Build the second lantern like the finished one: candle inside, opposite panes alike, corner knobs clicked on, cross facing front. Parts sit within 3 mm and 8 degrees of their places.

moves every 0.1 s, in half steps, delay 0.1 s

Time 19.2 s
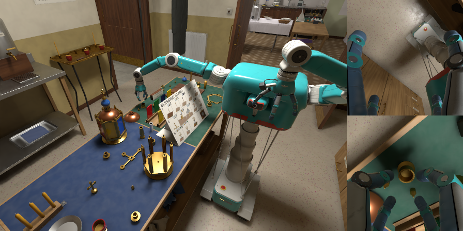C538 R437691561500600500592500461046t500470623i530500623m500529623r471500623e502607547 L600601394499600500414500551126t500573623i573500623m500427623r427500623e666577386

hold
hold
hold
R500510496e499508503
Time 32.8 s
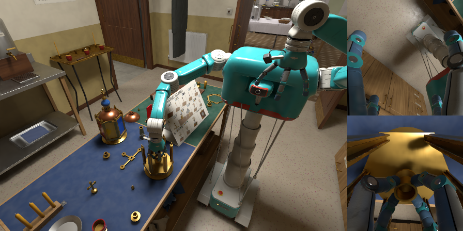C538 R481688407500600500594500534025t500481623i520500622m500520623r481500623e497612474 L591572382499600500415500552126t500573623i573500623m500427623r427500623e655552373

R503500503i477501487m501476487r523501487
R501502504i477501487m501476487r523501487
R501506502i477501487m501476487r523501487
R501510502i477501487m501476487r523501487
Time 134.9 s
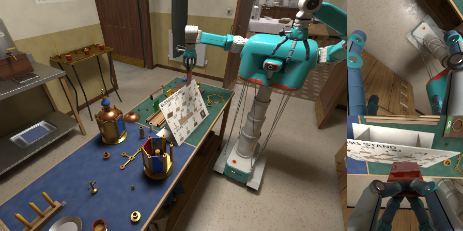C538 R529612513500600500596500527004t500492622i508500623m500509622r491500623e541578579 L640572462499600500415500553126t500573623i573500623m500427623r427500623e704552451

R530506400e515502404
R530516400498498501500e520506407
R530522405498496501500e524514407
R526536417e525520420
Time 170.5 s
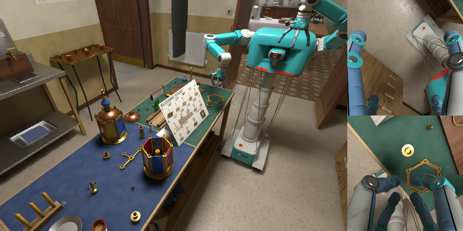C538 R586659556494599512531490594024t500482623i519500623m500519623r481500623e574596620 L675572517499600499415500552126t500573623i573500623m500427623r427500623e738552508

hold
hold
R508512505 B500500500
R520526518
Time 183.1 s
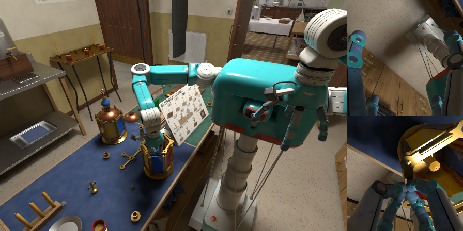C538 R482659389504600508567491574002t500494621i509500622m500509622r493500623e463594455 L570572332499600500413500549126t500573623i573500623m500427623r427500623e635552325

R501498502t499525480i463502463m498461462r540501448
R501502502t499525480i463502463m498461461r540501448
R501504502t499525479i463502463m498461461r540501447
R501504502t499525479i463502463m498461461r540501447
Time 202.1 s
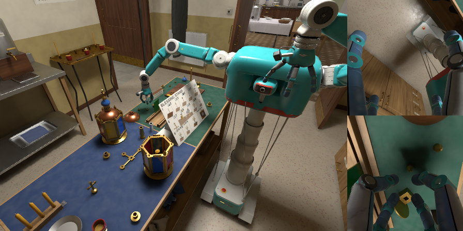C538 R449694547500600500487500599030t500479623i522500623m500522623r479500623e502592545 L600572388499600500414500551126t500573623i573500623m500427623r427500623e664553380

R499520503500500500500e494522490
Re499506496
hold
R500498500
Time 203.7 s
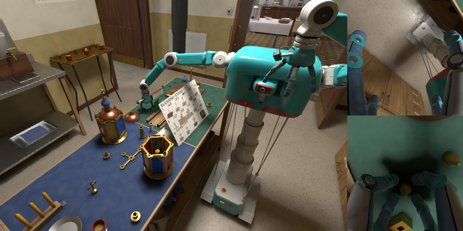C538 R449709548500600500487500599030t500479623i522500623m500522623r479500623e500605541 L600572388499600500414500551126t500573623i573500623m500427623r427500623e664553380

hold
Rt500504500i495500500m500496500r505500500
hold
Rt500504500i495500500r505500500
Rt500504500i495500500m500496500r506500500
Rt500504500i495500500m500496500r506500500
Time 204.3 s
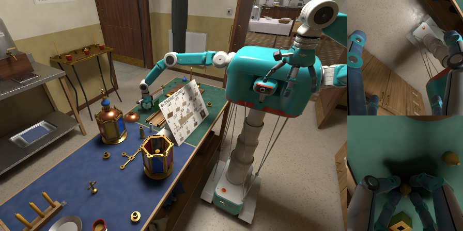C538 R449709548500600500487500599022t500483623i517500623m500518623r483500623e500605541 L600572388499600500414500551126t500573623i573500623m500427623r427500623e664553380

Rt500504501i495500500m500496501r506500500
Rt500504500i494500499m500496500r506500499
Rt500505500i499500499m500495500r501500499
Rt500501500m500494500
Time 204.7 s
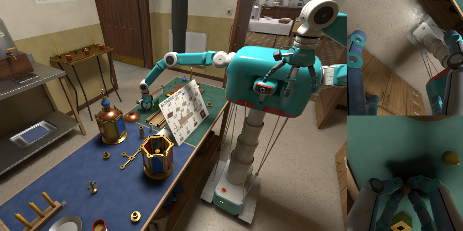C538 R448709548500600500487500599014t500487624i514500624m500514624r487500624e500605541 L600572388499600500414500551126t500573623i573500623m500427623r427500623e664553380

Rt500504497i492500496m500494497r509500496
Rt500511493i482500491m500485491r519500490
Rt500518489i474500484m500477484r526500483
R501492502t500518489i473500483m500476483r527500482
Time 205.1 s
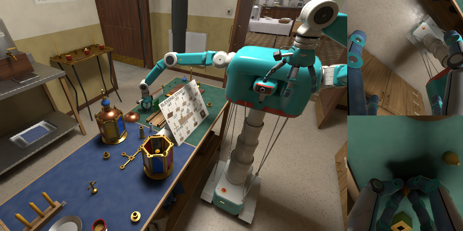C538 R448709548500600500487500599011t500489623i512500623m500512623r489500623e500605541 L600572388499600500414500551126t500573623i573500623m500427623r427500623e664553380

R501482502i474500483
R500466500
R502448499
R501428491500502500500
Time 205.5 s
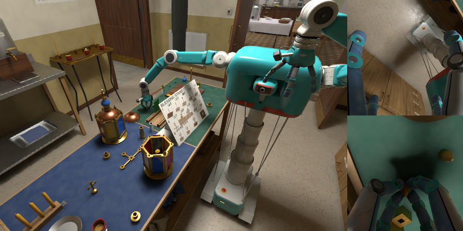C538 R448702548500600500487500599010t500489623i512500623m500512623r489500623e501598543 L600572388499600500414500551126t500573623i573500623m500427623r427500623e664553380

R502412478500504500500
R504408455500506500500
R505416434500510500500
R503430419500514500500
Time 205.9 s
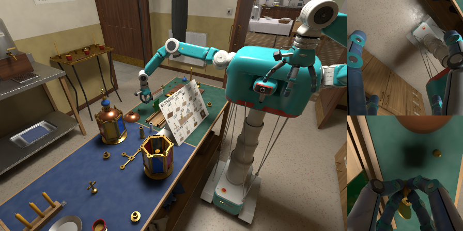C538 R449684538500600500492500600010t500489623i512500623m500512623r489500623e504583546 L600572388499600500414500551126t500573623i573500623m500427623r427500623e664553380

R503446409500516500500
R505458402500516500500
R505468397500516500500
R508472394500516500500
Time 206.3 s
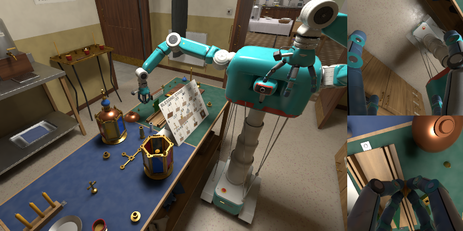C538 R450675517499600500503500600010t500489623i512500623m500512623r489500623e504579545 L600572388499600500414500551126t500573623i573500623m500427623r427500623e664553380

R511474395500516500500e485502467
R514474396500518500500
R516474397500518500500
R521474398500518500500
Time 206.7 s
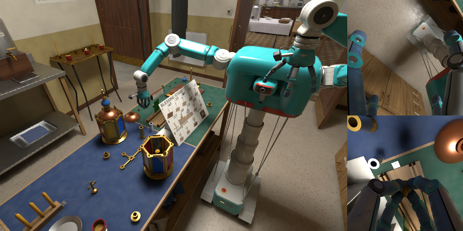C538 R453669494500600501516499599010t500489623i512500623m500512622r489500623e500580537 L600572388499600500414500551126t500573623i573500623m500427623r427500623e664553380

R525474398498516501500
R530474400498516501500
R533474402500518500500
R537472400500518500500
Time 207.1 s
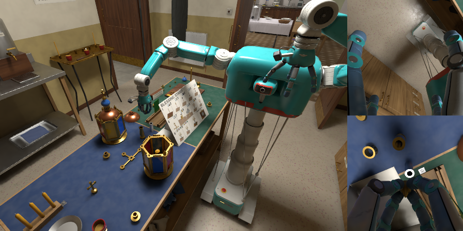C538 R460664472500600500529500596010t500489623i512500623m500512622r489500623e497581528 L600572388499600500414500551126t500573623i573500623m500427623r427500623e664553380

R540472403500518500500
R546472403500516500500
R548474407500516500500e495494438
R551474410498518501500
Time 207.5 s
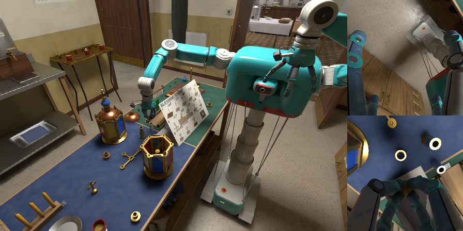C538 R470659451500600501540499592010t500489623i512500623m500512622r489500623e496582515 L600572388499600500414500551126t500573623i573500623m500427623r427500623e664553380

R554472411498518501500
R558474411500516500500
R561474412500516500500
R562476416500516500500
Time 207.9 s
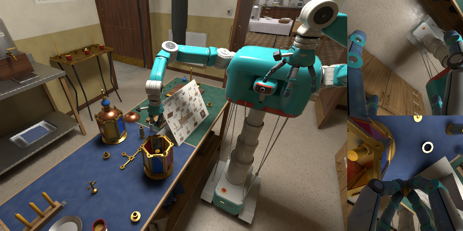C538 R481654434500600501550500586010t500489623i512500623m500512622r489500623e496581504 L600572388499600500414500551126t500573623i573500623m500427623r427500623e664553380

R564480415500516500500
R563488418500516500500
R558500422498516501500i475499483r526499482
R545512438498512501500i475499483r526499482
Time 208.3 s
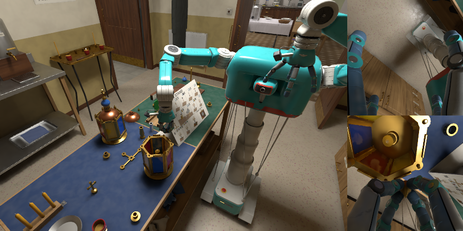C538 R494652416500600501561499580010t500489623i512500623m500512622r489500623e499581488 L600572388499600500414500551126t500573623i573500623m500427623r427500623e664553380

R527522464500506500500i475499483r526499482
R512520487500502500500i475499483r526499482
R506510498i475499483r526499482
Ri475499484r526499483
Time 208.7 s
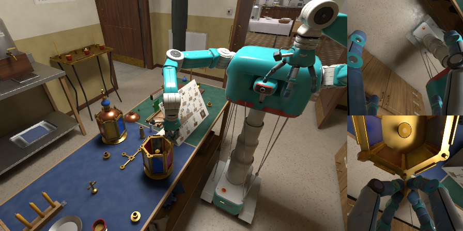C538 R500656408500600501564499577010t500489623i512500623m500512622r489500623e502585479 L600572388499600500414500551126t500573623i573500623m500427623r427500623e664553380

Ri475499484r526499483
Ri475499484r526499483
Ri475498483r526498482
Ri475498483r526498482
R501494504i475498483r526498482
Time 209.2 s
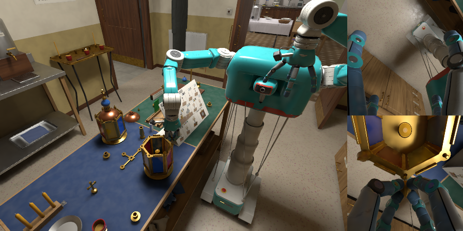C538 R500656408500600501564500577010t500489623i512500623m500512622r489500623e502585479 L600572388499600500414500551126t500573623i573500623m500427623r427500623e664553380

Ri475498484r526498483
Ri475498484r526498483
Ri475498484r526498483
Ri475498484r526498483
R501498502i475498484r526498482
R498504501497502499500i475498484r526498482
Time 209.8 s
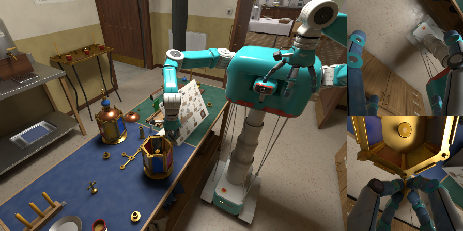C538 R500656409500600501564500577010t500489623i512500623m500512622r489500623e502585479 L600572388499600500414500551126t500573623i573500623m500427623r427500623e664553380

R498512501497502497500i475498484r526498482
R498514501i475498484r526498482
R500512500497500499500i475498484r526498482
R501506502i475498484r526498482
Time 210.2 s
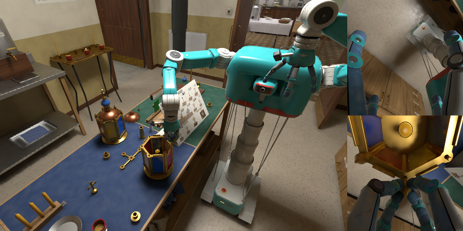C538 R499659408501600499565500576010t500489623i512500623m500512622r489500623e502587479 L600572388499600500414500551126t500573623i573500623m500427623r427500623e664553380

Ri475498484r526498482
Ri475498484r526498482
Ri475498484r526498482
Ri475498484r526498482
R501498502i475498484r526498482
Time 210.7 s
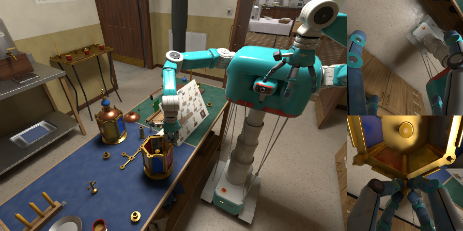C538 R499659408501600498565500576010t500489623i512500623m500512622r489500623e502587480 L600572388499600500414500551126t500573623i573500623m500427623r427500623e664553380

R501500502i475498484r526498482
R503502501i475498484r526498482e502496495
R503504501i475498484r526498482
R502504499i475498484r526498482
R501508502i475498484r526498482
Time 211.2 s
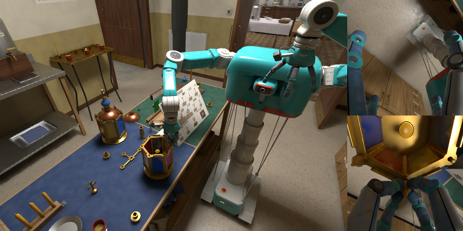C538 R499660408501600498565500576010t500489623i512500623m500512622r489500623e502586479 L600572388499600500414500551126t500573623i573500623m500427623r427500623e664553380

R501510502i475498484r526498482
R501510502i475498484r526498482
R503510501i475497484r526498482
R501512502i475497484r526497482
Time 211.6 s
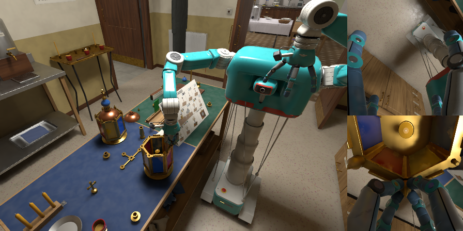C538 R499663408501600499565500576010t500489623i512500623m500512622r489500623e502588479 L600572388499600500414500551126t500573623i573500623m500427623r427500623e664553380

R501514502i475497484r526497482
R501516502i475497484r526497483
R501518502i475497484r525497483
R501516502i475497484r525497483
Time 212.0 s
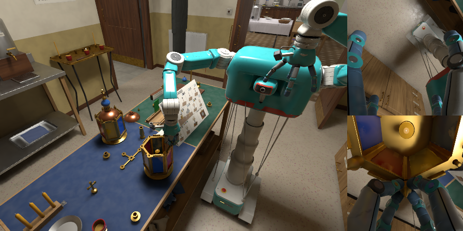C538 R499664408501600498565501576010t500489623i512500623m500512622r489500623e502588479 L601572388499600499414499551126t500573623i573500623m500427623r427500623e664553380

R501508502i475497484r525497483
R501502502i475497484r525497483
R501498502i475497484r525497483
R501494502i475497484r525497483
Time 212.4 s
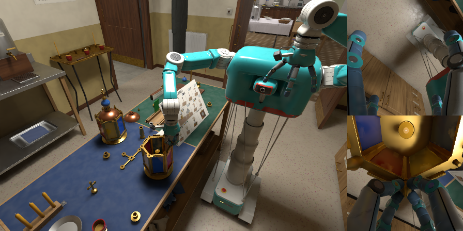C538 R499664408501600498565500576010t500489622i512500623m500512622r489500623e502588479 L600572388499600500414500551126t500573623i573500623m500427623r427500623e664553380

R501492502i475497484r526497483
Ri475497484r526497483
R501492502i475497483r526497482
Ri475497484r526497482
Ri475497484r526497482
Ri475497484r526497482
Rt500513493i480498489m500482489r520498488
Rt500505498i493499497m500493497r507499497
R501494502t500499500i501500500m500501500r499500500
Rt500498500i502500500m500502500r498500500
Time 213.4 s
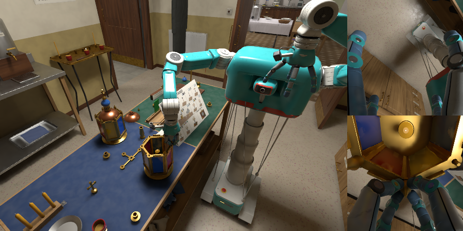C538 R499663408501600498565500576012t500488623i513500624m500513623r488500624e502588479 L600572388499600500414500551126t500573623i573500623m500427623r427500623e664553380

Rt500497499i503500499m500503499r497500499
Rt500496499i504500499m500503499r497500499
R501496502t500493500i507500500m500508500r491500499
R501486502m500506501r492500500
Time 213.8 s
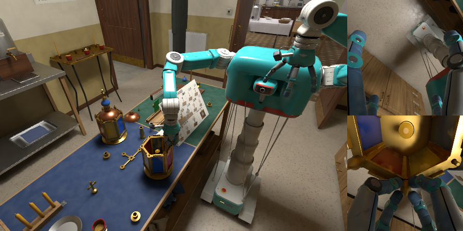C538 R499663408501600498565500576019t500484622i516500623m500516622r485500623e502588479 L600572388499600500414500551126t500573623i573500623m500427623r427500623e664553380

R499470503r494500500
R491458510t500498500r498500500
R479454523501502502500
R453470544501506504500
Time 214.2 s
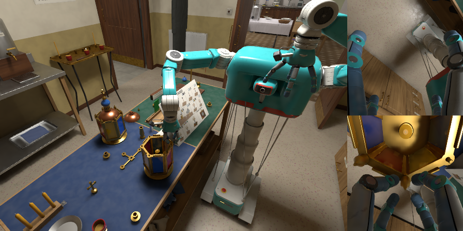C538 R498657410501600498565501576029t500479623i521500623m500521623r478500623e501584482 L600572388499600500414499551126t500573623i573500623m500427623r427500623e664553380

R429490561501506504500
R418506572501506504500
R417510575501508504500
R424512581502508506500
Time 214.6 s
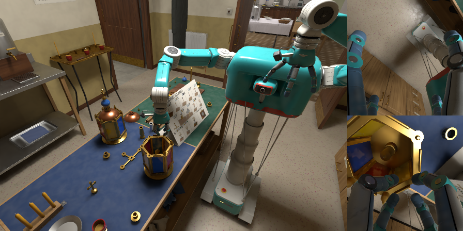C538 R484655420498600499568502573029t500479623i522500623m500521623r478500623e498583490 L600572388499600500414500551126t500573623i573500623m500427623r427500623e664553380

R430512585502508506500
R436514591502508506500
R442514593500508506500e495490560
R449514595500508506500e498490563
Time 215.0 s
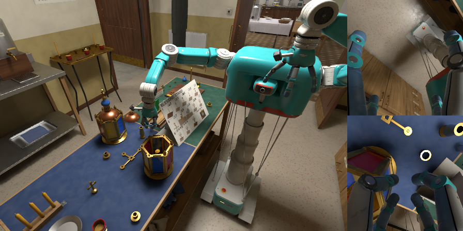C538 R466659441494600501573504569029t500479623i522500623m500521623r478500623e496583506 L600572388499600500414500551126t500573623i573500623m500427623r427500623e664553380

R454512597500508506500
R457514600502508506500
R460514601502506506500
R463512604500508506500
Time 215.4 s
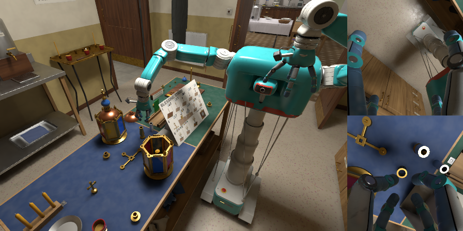C538 R457662459490599502576506565029t500479623i522500623m500521623r478500623e496582517 L600572388499600500414500551126t500573623i573500623m500427623r427500623e664553380

R466512605500508504500
R470514606500508504500
R472514605500508506500
R474512606500508506500
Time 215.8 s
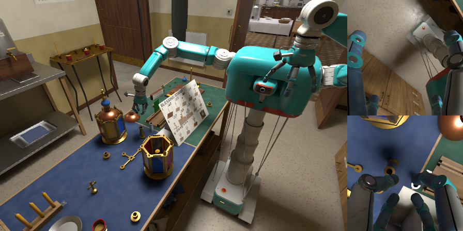C538 R448665481487599502579509560030t500479623i522500623m500521623r478500623e498581530 L600572388499600500414500551126t500573623i573500623m500427623r427500623e664553380

R475512608500508506500
R475514608500508506500
R476514606500506506500
R476514606500506504500
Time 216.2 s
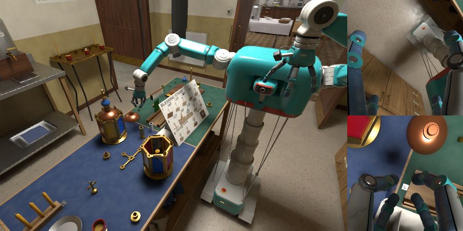C538 R441669507481598504583514555030t500479623i522500623m500521623r478500623e503579542 L600572388499600500414500551126t500573623i573500623m500427623r427500623e664553380

R476516606500508504500
R478526605500508506500
R479536600500508506500
R479550590500506504500
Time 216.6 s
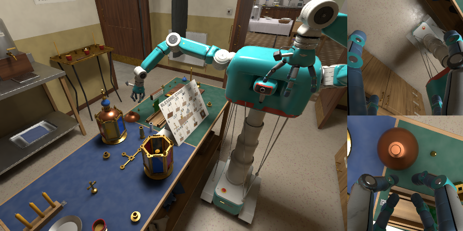C538 R436675530478597505585517550030t500479623i522500623m500521623r478500623e504580545 L600572388499600500414499551126t500573623i573500623m500427623r427500623e664553380

R481564580500506504500
R485576561
R490580540501502502500
R495568521
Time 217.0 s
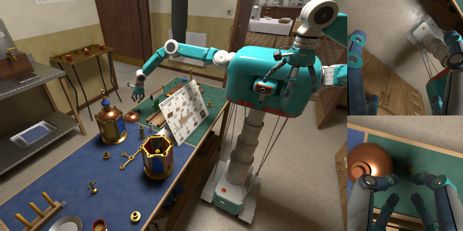C538 R432690546476597506586519547030t500479623i522500623m500521623r478500623e500594542 L600572388499600500414499551126t500573623i573500623m500427623r427500623e664553380

R501546508
R501520502
R501504502501500502500
R501498502
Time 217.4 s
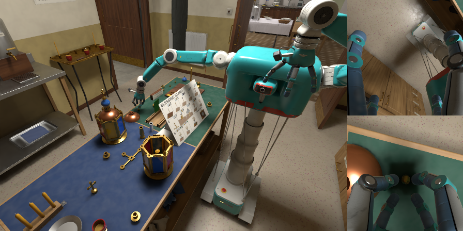C538 R431699547475597506586519547030t500479623i522500623m500521623r478500623e500600541 L600572388499600500414500551126t500573623i573500623m500427623r427500623e664553380

hold
hold
hold
R502496499
hold
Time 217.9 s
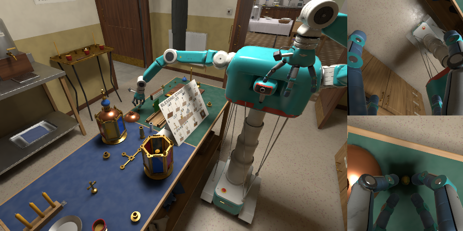C538 R431699547475597506586520547030t500479623i522500623m500521623r478500623e500599541 L600572388499600500414500551126t500573623i573500623m500427623r427500623e664553380

R500498500
hold
hold
hold
R501514502
